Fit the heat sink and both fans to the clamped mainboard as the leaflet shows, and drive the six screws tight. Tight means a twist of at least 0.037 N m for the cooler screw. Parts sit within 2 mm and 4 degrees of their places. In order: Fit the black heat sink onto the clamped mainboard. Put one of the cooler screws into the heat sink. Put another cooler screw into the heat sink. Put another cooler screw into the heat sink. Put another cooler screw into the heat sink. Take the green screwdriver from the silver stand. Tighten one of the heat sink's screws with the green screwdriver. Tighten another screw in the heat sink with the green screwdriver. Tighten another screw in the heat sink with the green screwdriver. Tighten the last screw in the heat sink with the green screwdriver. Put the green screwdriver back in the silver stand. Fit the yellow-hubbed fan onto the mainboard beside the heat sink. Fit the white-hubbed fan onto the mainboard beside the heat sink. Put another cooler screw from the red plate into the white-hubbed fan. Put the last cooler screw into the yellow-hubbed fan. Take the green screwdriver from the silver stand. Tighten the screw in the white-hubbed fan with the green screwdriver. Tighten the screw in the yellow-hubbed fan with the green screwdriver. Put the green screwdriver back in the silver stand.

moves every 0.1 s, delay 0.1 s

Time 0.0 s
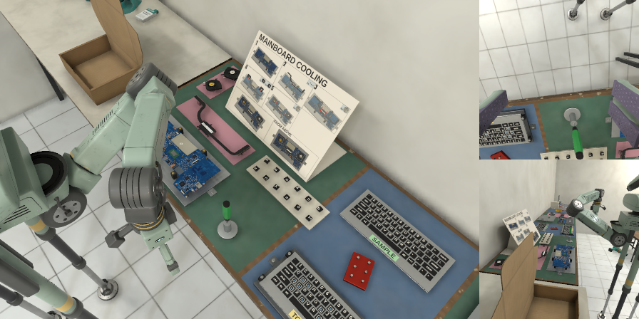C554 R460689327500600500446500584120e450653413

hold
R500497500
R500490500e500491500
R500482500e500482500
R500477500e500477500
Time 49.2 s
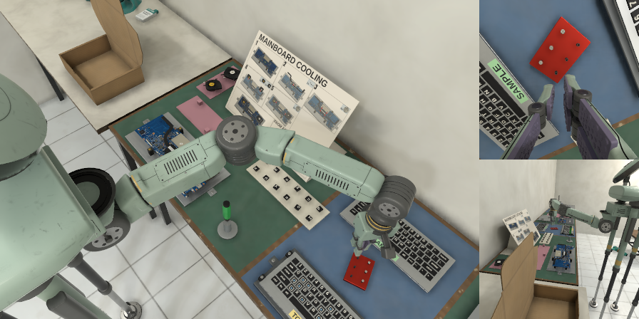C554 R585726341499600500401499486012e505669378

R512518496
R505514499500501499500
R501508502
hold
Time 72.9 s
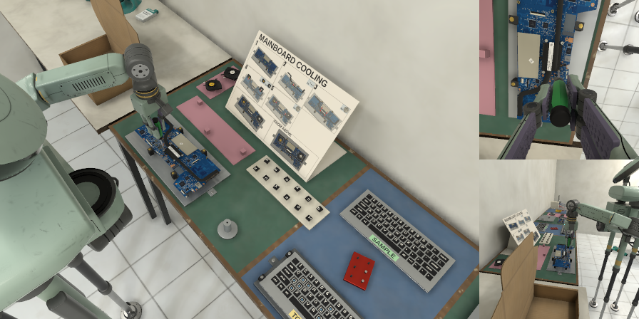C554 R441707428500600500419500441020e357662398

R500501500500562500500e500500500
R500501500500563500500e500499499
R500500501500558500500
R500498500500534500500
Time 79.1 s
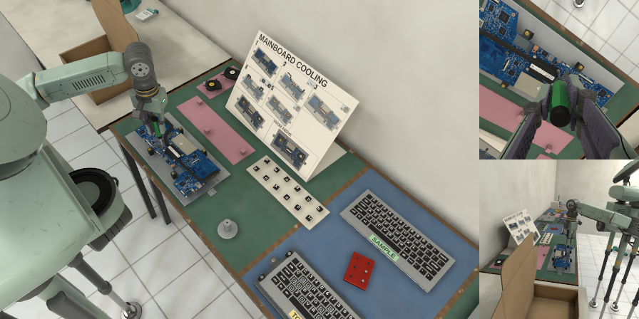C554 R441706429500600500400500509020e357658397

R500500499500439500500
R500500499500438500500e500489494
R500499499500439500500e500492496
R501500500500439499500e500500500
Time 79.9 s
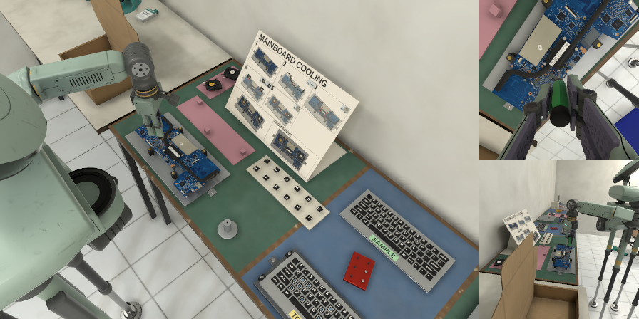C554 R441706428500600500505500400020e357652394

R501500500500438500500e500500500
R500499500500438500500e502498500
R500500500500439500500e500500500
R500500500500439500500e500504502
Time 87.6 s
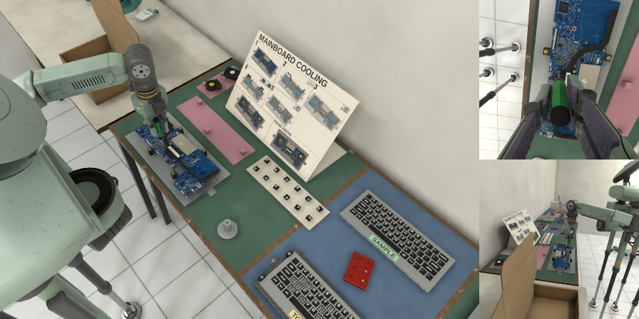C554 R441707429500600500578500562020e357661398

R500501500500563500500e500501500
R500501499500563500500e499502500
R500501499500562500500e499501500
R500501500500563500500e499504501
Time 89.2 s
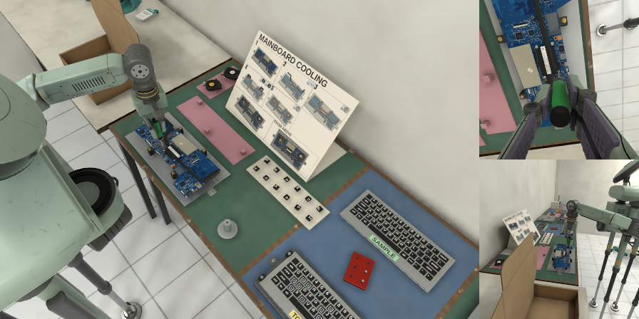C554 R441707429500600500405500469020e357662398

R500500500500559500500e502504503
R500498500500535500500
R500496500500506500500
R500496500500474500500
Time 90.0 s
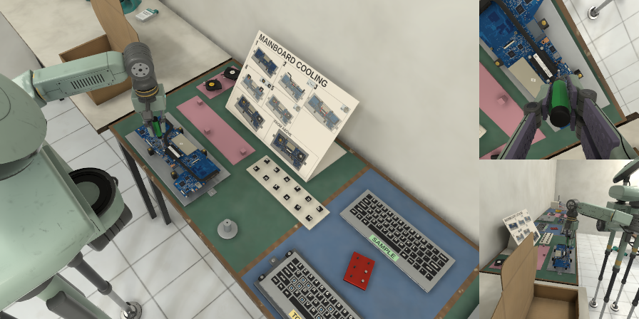C554 R441706428500600500406500467020e357655395

R500499500500439500500e500490495
R500500500500438500500e500499500
R500500500500438500500e500496498
R501500499500438500500e500500500
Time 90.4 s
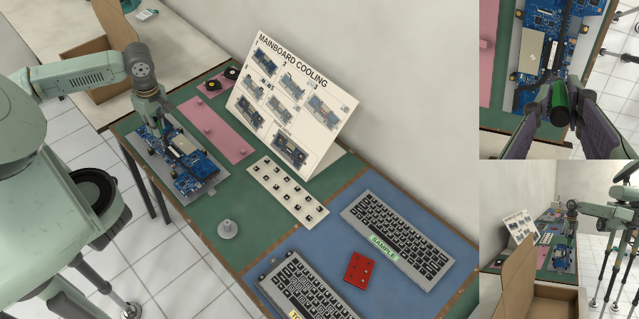C554 R441706428500600500463500407020e358652394

R500500499500438500500e499503501
R500500500500440500500e500501500
R500500501500440500500e500502501
R501500500500438500500e501497499
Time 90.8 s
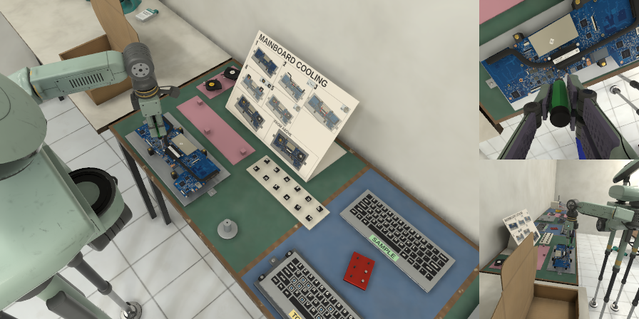C554 R441706428500600500546500411020e357652394

R501500500500437500500e500499500
R500500500500438501500e500502502
R500500500500438500500e500500500
R500500500500439500500e500501500
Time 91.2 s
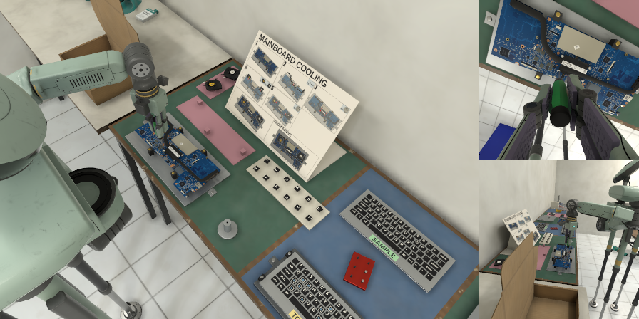C554 R441706428500600500598500478020e358652394

R500499500500438500500e501498499
R500500501500438500500e501500500
R500500501500439500500e501497499
R500500500500440500500e500503502
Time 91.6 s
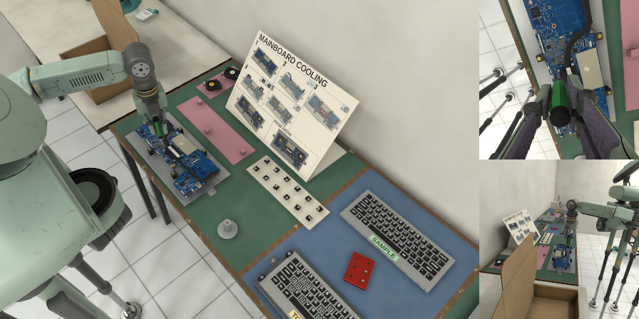C554 R441706429500600500580500560020e358652394

R500499500500443500500e501497499
R500500500500463500500
R500500500500484500500
hold
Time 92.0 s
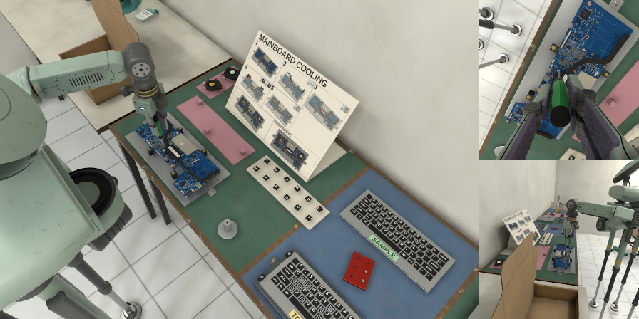C554 R441706429500600500527500596020e358650393

hold
R500503500
R500505500500504500500
R500504500500524500500
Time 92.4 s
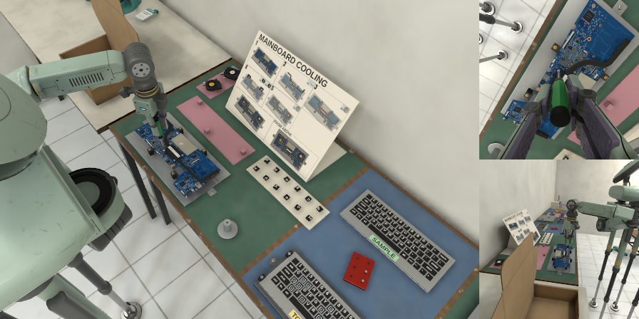C554 R441707429500600500527500596020e358651393

R500501500500546500500
R500501500500560500500e500530515
R500501500500563500500
R500501499500562500500e500514506
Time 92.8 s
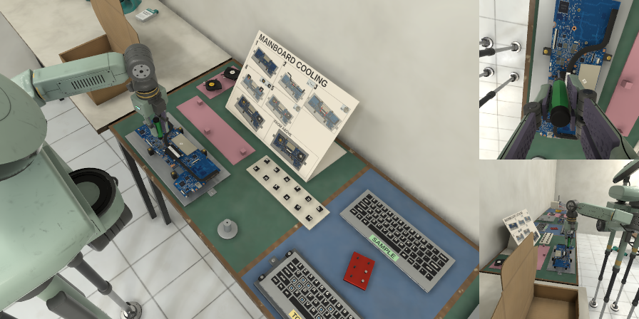C554 R441707429500600500579500561020e357661398

R500501499500562500500e499504501
R500501499500563500500e499499499
R500501500499563500500e499503501
R499501500499562500500e500501500
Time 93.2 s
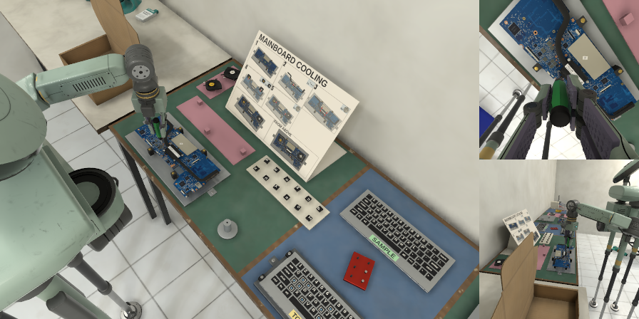C554 R441707428500600501598500479020e357662399

R499501500500562500500e500500499
R499501500500561500500e499502500
R500501500500562500500e500498499
R500501500500561500500e501504502
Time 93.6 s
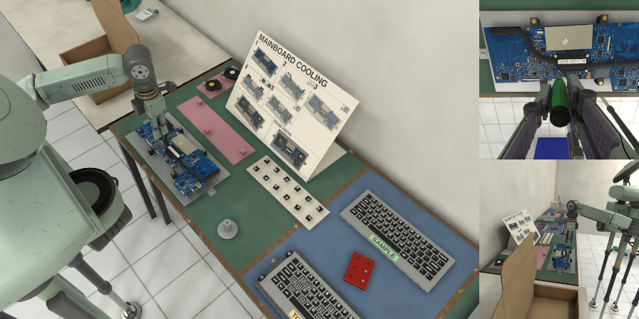C554 R441707428500600500546500411020e357662398

R500501500500561500500e500500500
R500501501500562500500e500502501
R499501501500563500500e500497498
R500501500500562500500e500498499
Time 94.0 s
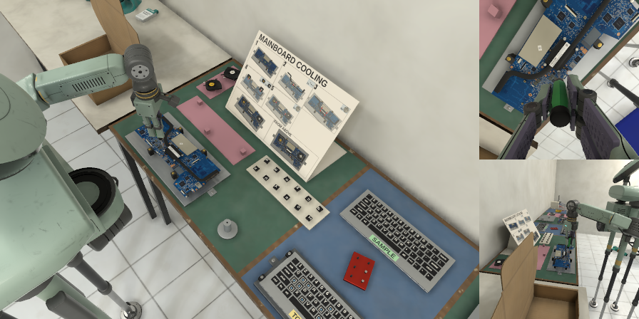C554 R441707428500600500462500408020e357662398

R500501500500561500500e500500500
R500501500500562500500e501498500
R500501501500562500500e501501501
R500501501500563500500e500500500
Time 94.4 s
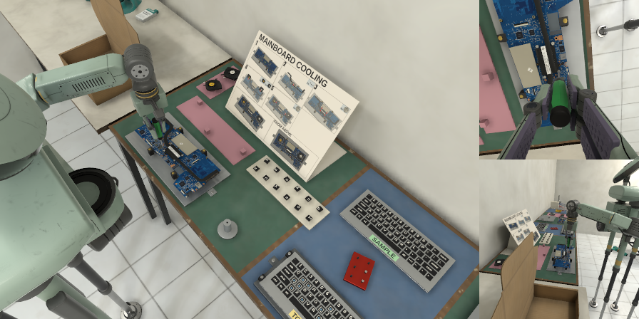C554 R441707428500600500405500469020e357662398

R500500501500558500500e501503502
R500498500500536500500
R500496500501506500500
R500496500501475500500
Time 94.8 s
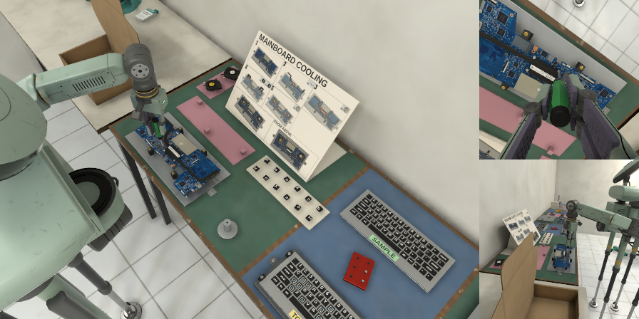C554 R441707429500600500405500532020e357662399

R500498499500452500500
R500500499500441500500e501479491
R500500500500439500500
R499500500500439500500e502487494
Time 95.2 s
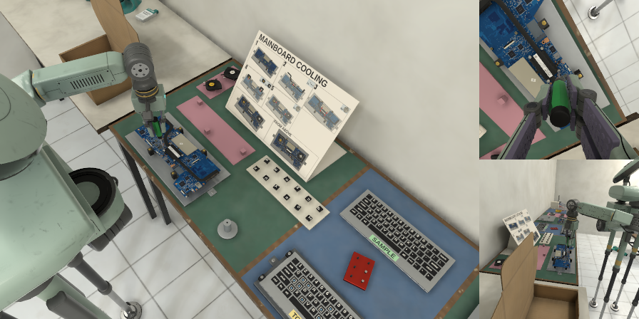C554 R441706428500600500406500467020e357654395

R500500500500439500500e501491495
R501500499500439499500e500500499
R500499500500438500500e500503502
R500499500500439500500e500500500
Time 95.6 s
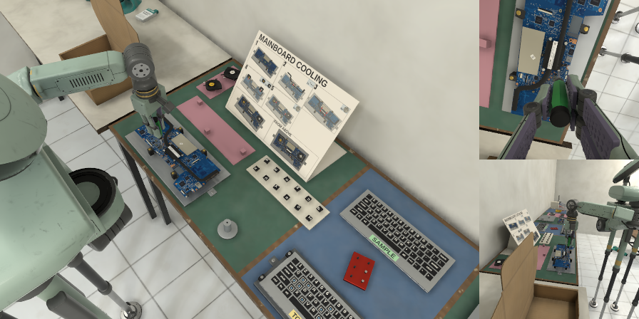C554 R441706428500600500463500407020e357653394

R501500500500438500500e500501501
R501500500500440500500e500497499
R500500500500439500500e500500500
R500500500500439500500e500499499
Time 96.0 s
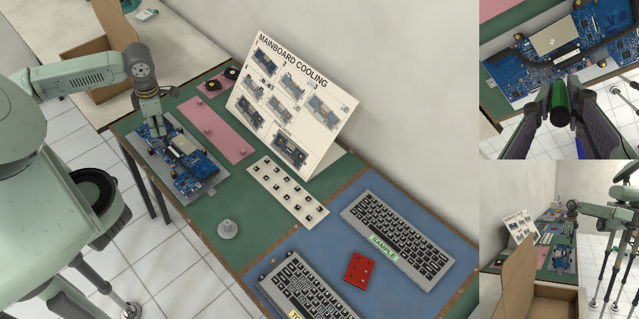C554 R441706428500600500547500412020e358652394

R500500500500439500500e500500500
R500500500500439500500e501502502
R500500500500438500500e500500500
R501500500500438500500e500500500
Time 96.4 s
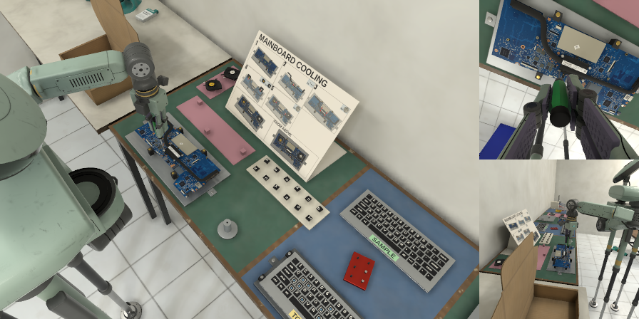C554 R441706428500600500598500479020e357652394

R500500500500440500500e502500501
R500500500500439500500e501500501
R500500501500439500500e501499500
R500500501500438500500e501500501
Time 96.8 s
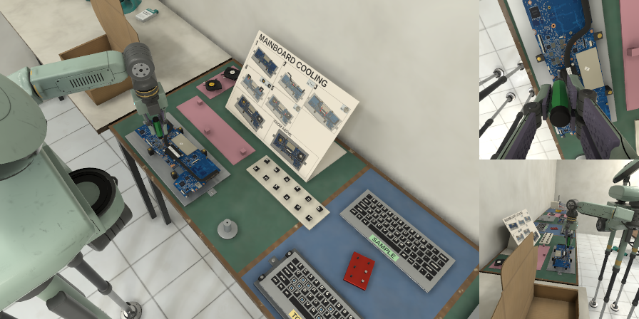C554 R441706428500600500580500559020e358652394

R500500500500442500500
R500500500500462500500e502491496
hold
hold
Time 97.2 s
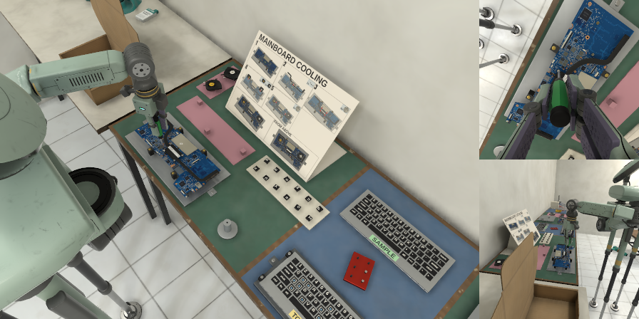C554 R441706429500600500527500596020e358650393

R500499500500500500500
hold
R500500500
R500503500
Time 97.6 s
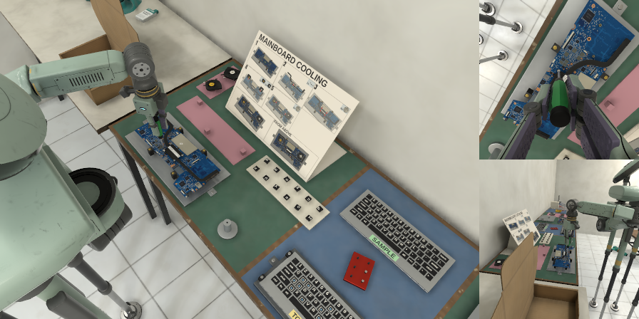C554 R441706429500600500527500596020e358650393

R500505500500503500500
R500504500500523500500
R500501500500544500500
R500501500500557500500
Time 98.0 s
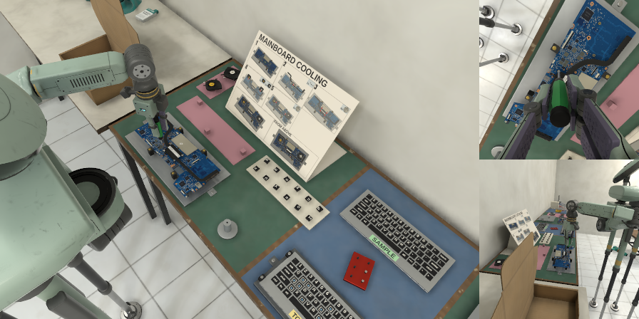C554 R441707429500600500545500589020e357654395

R500501500500560500500
R500501500500560500500e499519508
R500501500500560500500e498512504
R500501499500559500500e499504501
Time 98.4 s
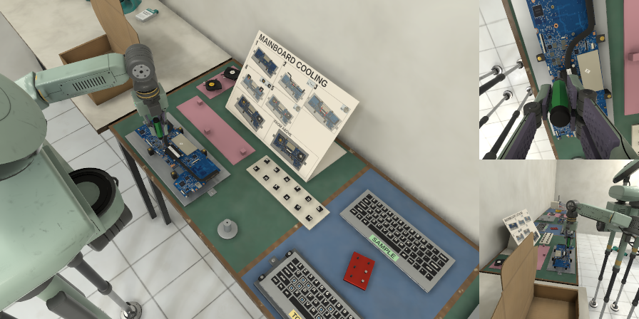C554 R441707428500600500596500527020e357661399

R500501500500559500500e499504501
R499501500500559500500e499501499
R499501500499559500500e499502500
R499501500500558500500e499496497
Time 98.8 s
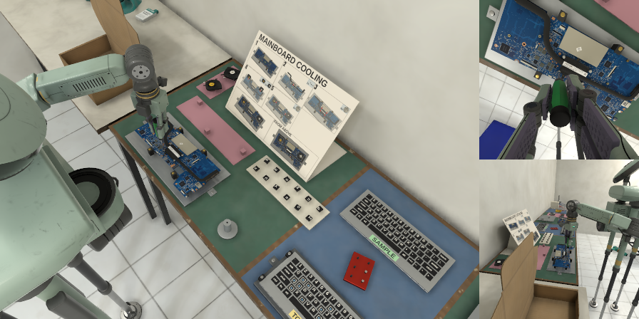C554 R441707428500600500585500447020e357662398

R500501500500560500500e501501501
R500501500500559500500e501499500
R500501500500560501500e501504503
R499501500500559500500e500499499
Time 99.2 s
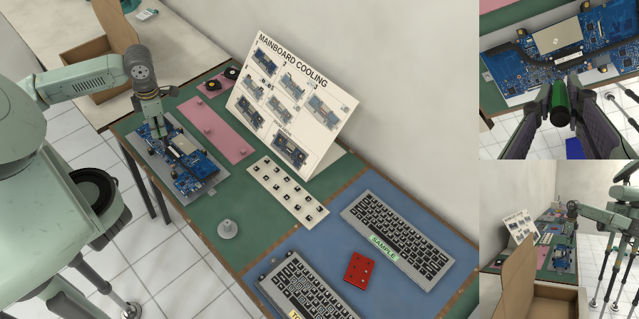C554 R441707428500600500518500402020e357662399

R500501500500559500500e500500500
R499501501500559500500e500497498
R500501501500559500500e501502501
R500501501500559500500e500501500
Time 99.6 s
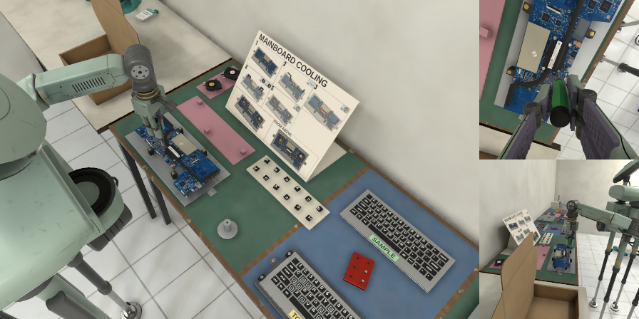C554 R441707428500600500439500421020e357662398

R500501500500557500500e502504503
R500500500500488500500e500500500
hold
hold
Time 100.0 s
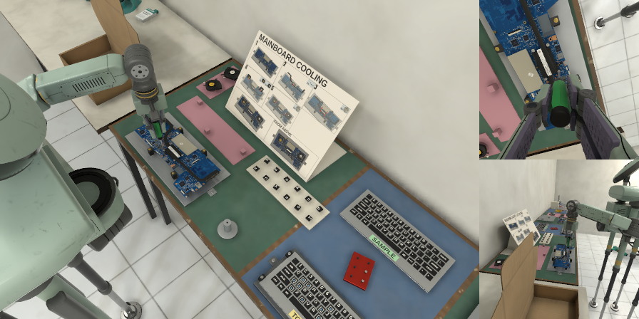C554 R441707428500600500418500443020e357662398

hold
hold
R500496500
R500493500500499500500
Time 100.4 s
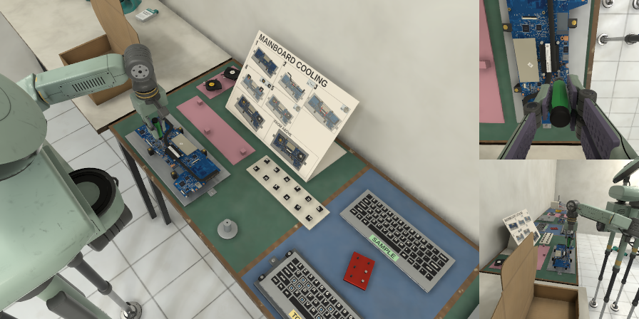C554 R441707428500600500424500435020e357662398

R500492500
R500495500500496500500
R503498499500477500500
R507499498500456500500
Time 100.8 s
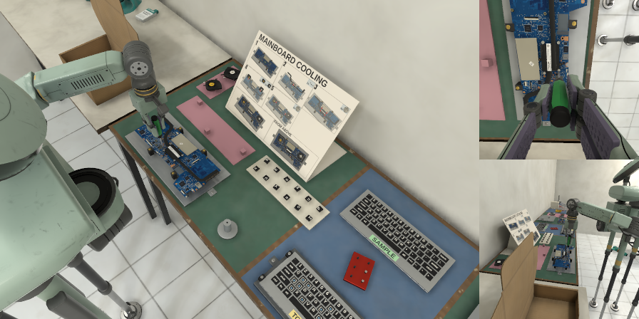C554 R441705428500600500428500431020e357659398

R509500497500444500500
R509500497500442500500e505483497
R509500497500441499500e505492501
R509500497500441500500e505498505
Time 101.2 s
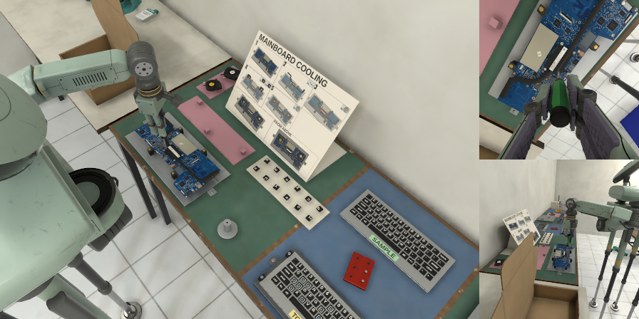C554 R444705427500600500496500400020e360652397

R509500497500441500500e506501507
R509500497500441500500e506500506
R509500497500442500500e505498505
R509500496500441500500e505503508
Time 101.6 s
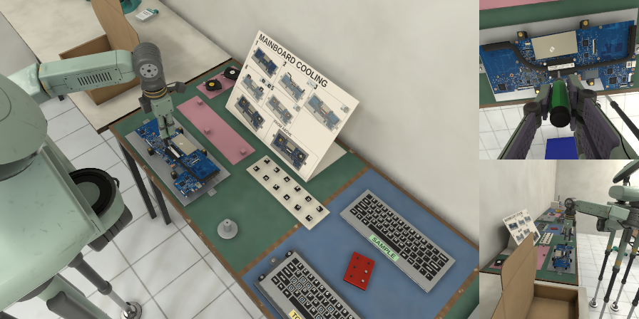C554 R448705426500600500570500429020e362651399

R509500496500441500500e505500506
R509500497500442500500e506500506
R508500498500442500500e506503507
R509500497500442499500e505502506
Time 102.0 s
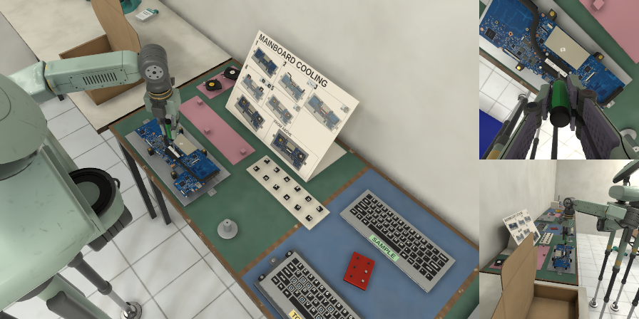C554 R452705425500600500600500504020e365652402

R509500497500441499500e506499505
R508500497500442500500e507498505
R508502497499445500500e506497504
R507503498499453500500e506490500
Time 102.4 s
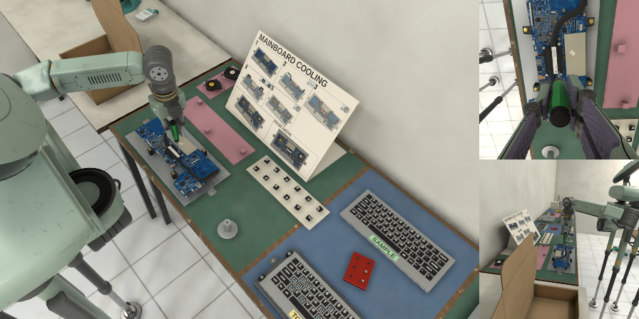C554 R455705424500600500565500576020e367651404

R504502499500471500500e504490498
R501500499500489500500
hold
R500499500500500500500
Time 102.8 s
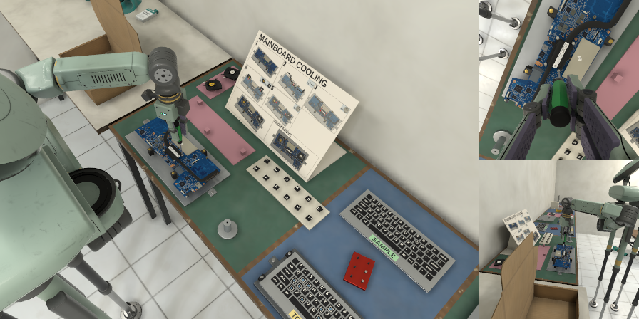C554 R457706423500600500535500594020e368649403

hold
R500500500
hold
R500502500
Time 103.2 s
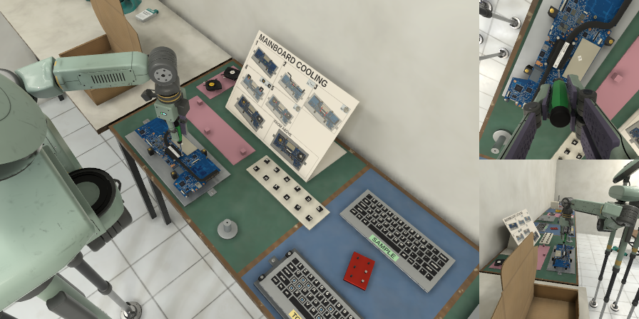C554 R456706423500600500535500594020e368648403

R500504500500504500500
R500504500500524500500
R500502500500547500500
R500501500500559500500
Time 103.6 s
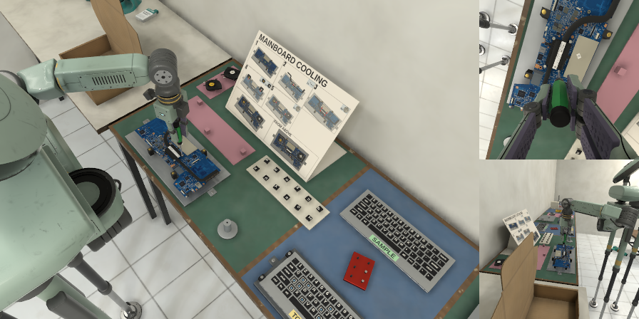C554 R456707423500600500563500578020e368653406

R500500499500563500500e502532515
R500501499500563500500e501518508
R500501500500564500500e500511504
R500501500500564500500e499501500
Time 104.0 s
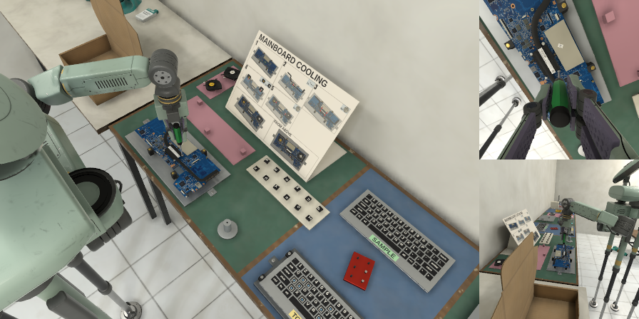C554 R456707423500600500600500501020e368661409

R500501500500564500500e500506502
R500501500500564500500e499500500
R500501500500564500500e499501500
R499501500500565500500e499500499
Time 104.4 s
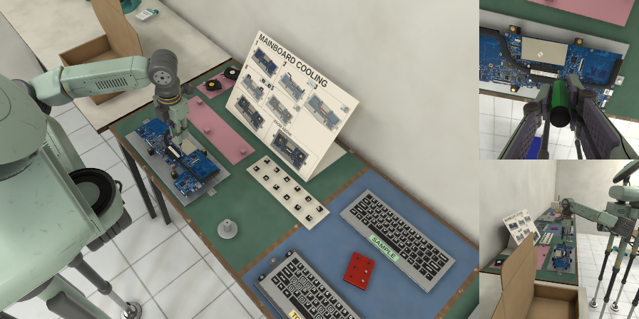C554 R456707423500600500563500423020e368662410

R499501500500564500500e499500499
R500501501500563500500e501502501
R500501501500563500500e500498499
R500501501500564500500e500503501
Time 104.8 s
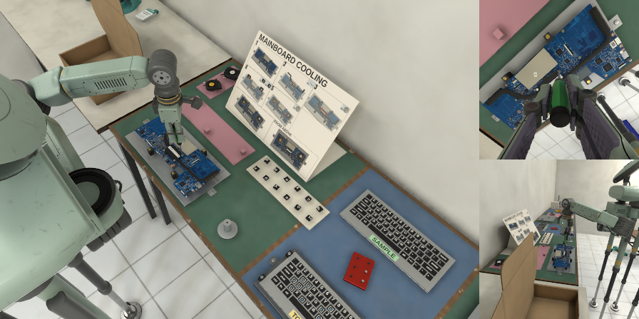C554 R456707423500600500479500402020e368662410

R500501500500563500500e498499499
R500501500501562500500e500498499
R500501500501563500500e500500500
R500501501500564500500e500500500
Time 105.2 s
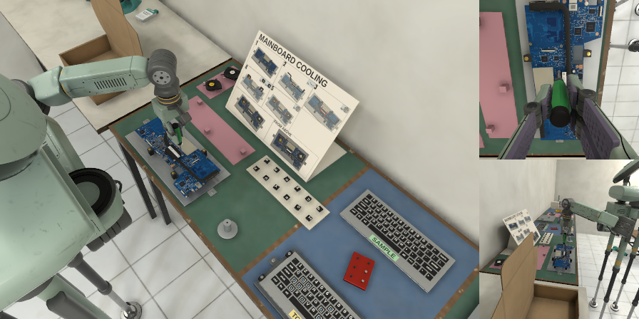C554 R456707423501600500411501455020e368662409

R500501501500564501500e501500501
R500501501500564500500e500498499
R501501500501559500500e502503502
R500499500500536500500
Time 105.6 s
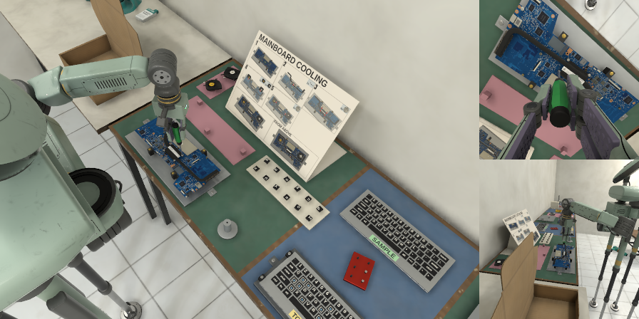C554 R456707423500600500408500539020e368662410

R500496500500507500500
R500496500500475500500
R500498500500452500500
R500500500500441500500e498479490
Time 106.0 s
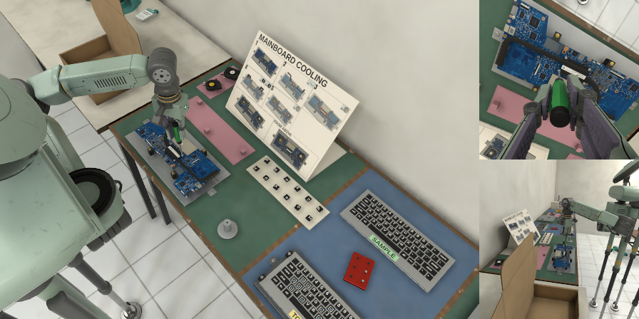C554 R456706423500600500402500518020e368659408

R500500500500438500500
R500499500500438500500e499483491
R500499499500440500500e499491495
R500500500500439499500e499502500
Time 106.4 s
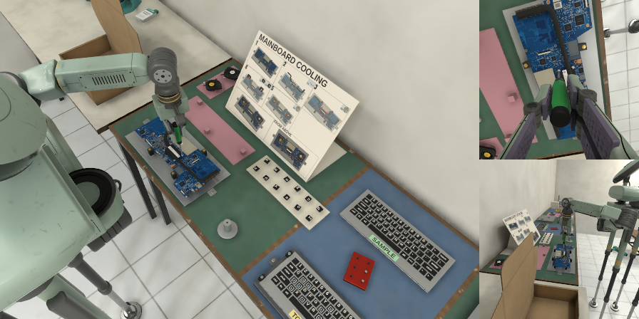C554 R456706423500600500422500437020e368652405

R500500500500438500500e499500500
R500500500500438500500e500500500
R500500499500439500500e500500500
R500500499500439500500e500500500
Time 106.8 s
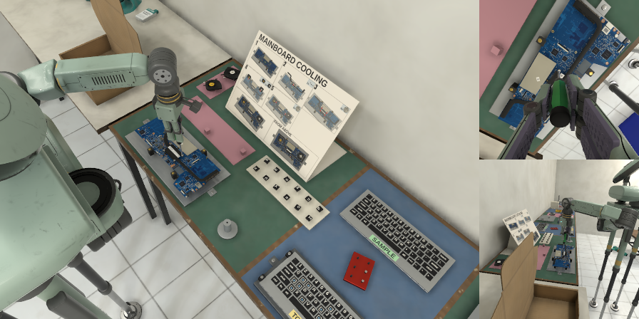C554 R456706423500600500497500400020e368652405

R500500500500438500500e500502501
R500500500500439500500e500500500
R501500500500439500500e500499500
R500500500500439500500e499502501
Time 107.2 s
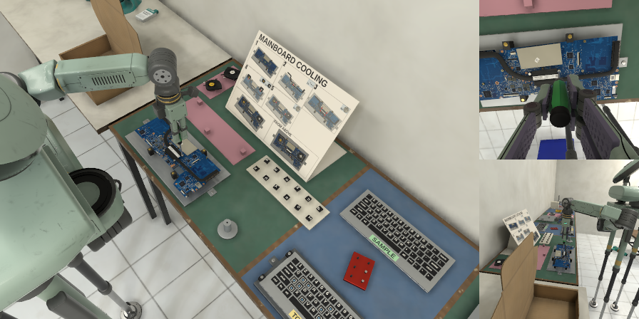C554 R456706423500600500575500433020e368652405

R500500500500439500500e500500500
R500500500500438500500e500500500
R501500500500438500500e501499500
R501500501500438500500e500499500
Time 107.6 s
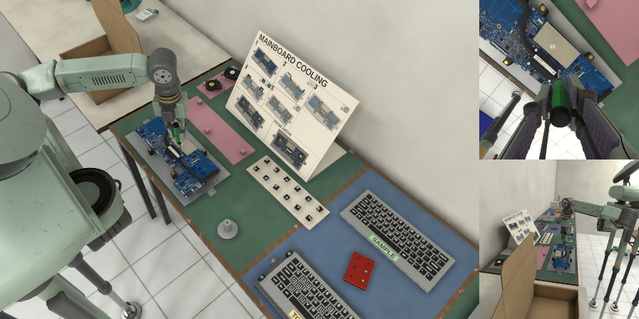C554 R456706423500600500599500514020e368652405

R500500501500440500500e500499500
R500499500500438500500e499500500
R500500500500442500500
R500500500500462500500e500491495
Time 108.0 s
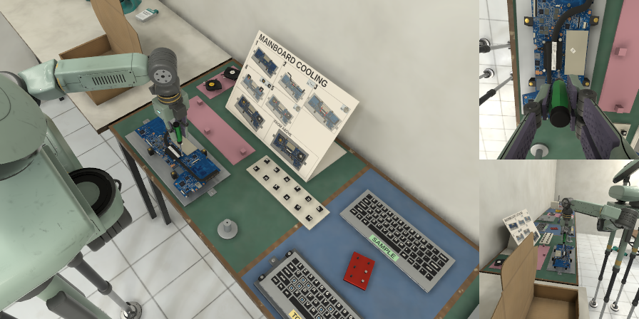C554 R457706423500600500557500582020e368651405

R500500500500484500500
R500500500
hold
hold
